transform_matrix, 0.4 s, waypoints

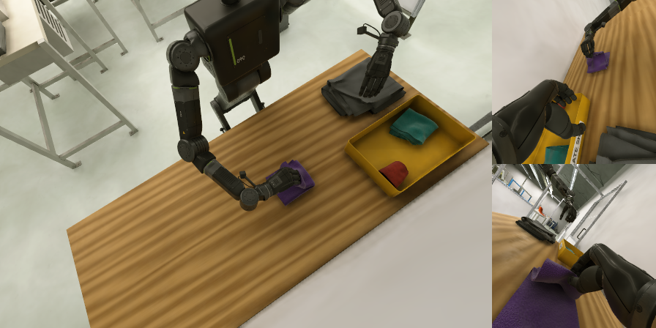R 461 -89 890, 2 66 -75, 2 75 66, 0, tips 13 37 125, 16 54 126, 3 51 127, -12 47 122, -28 49 109. L 371 326 1012, 11 -18 -98, -52 83 -21, 52, tips 15 -13 124, 21 -81 125, 4 -81 125, -13 -81 122, -28 -83 110. Base. Camera 711 -333 1786, -41 12 -91, 54 83 -14
right matrix: -1.000 0.023 0.020 0.461 0.031 0.752 0.658 -0.089 0.000 0.658 -0.753 0.890; gripper: 0.000; thumb: 0.013 0.037 0.125; index: 0.016 0.054 0.126; middle: 0.003 0.051 0.127; ring: -0.012 0.047 0.122; little: -0.028 0.049 0.109
left matrix: -0.849 -0.518 0.109 0.371 -0.529 0.829 -0.180 0.326 0.002 -0.210 -0.978 1.012; gripper: 0.052; thumb: 0.015 -0.013 0.124; index: 0.021 -0.081 0.125; middle: 0.004 -0.081 0.125; ring: -0.013 -0.081 0.122; little: -0.028 -0.083 0.110
base: 0.000 0.000 0.000

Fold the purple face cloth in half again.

right matrix: -1.000 0.016 0.020 0.460 0.026 0.705 0.709 -0.111 -0.003 0.709 -0.705 0.870; thumb: 0.018 0.065 0.113; index: 0.019 0.037 0.119; middle: 0.005 0.041 0.121; ring: -0.012 0.046 0.122
left matrix: -0.849 -0.518 0.109 0.371 -0.529 0.829 -0.180 0.326 0.003 -0.211 -0.978 1.012
